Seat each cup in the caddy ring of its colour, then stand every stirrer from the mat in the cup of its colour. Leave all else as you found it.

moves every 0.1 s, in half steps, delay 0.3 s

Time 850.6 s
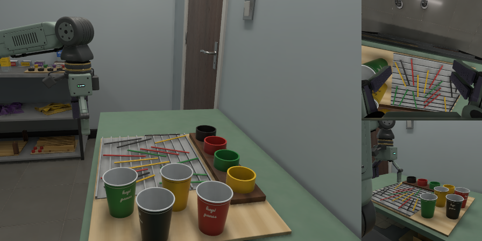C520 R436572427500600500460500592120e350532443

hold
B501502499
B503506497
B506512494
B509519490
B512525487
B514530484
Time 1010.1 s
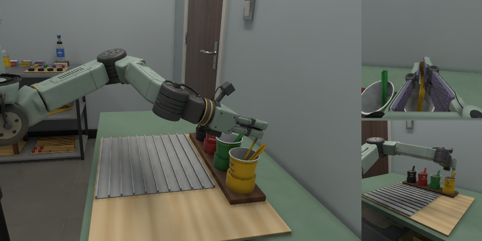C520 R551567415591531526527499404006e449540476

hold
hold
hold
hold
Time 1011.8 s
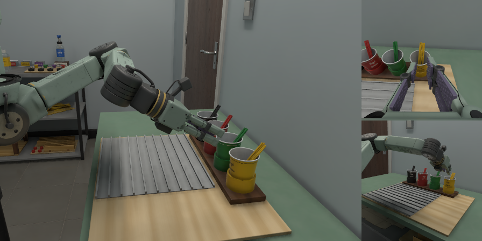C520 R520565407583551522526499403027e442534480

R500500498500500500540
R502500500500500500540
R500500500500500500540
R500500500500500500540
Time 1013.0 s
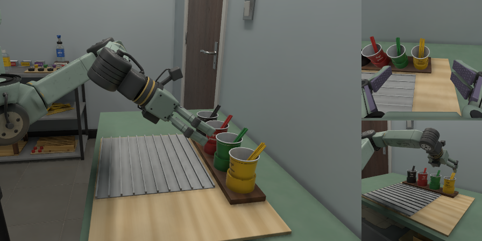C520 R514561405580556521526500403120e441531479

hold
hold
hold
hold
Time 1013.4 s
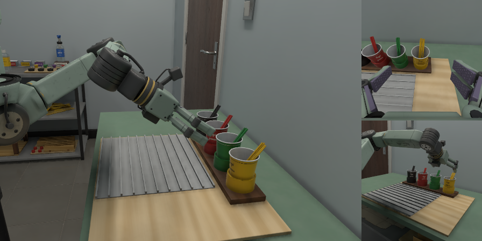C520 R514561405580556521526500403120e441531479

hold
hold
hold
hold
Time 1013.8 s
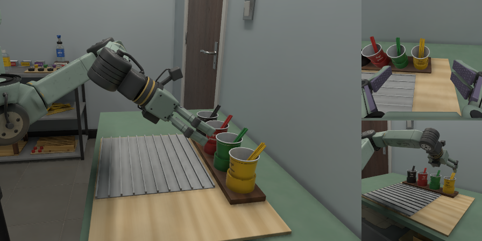C520 R514561405580556521526500403120e441531479

done
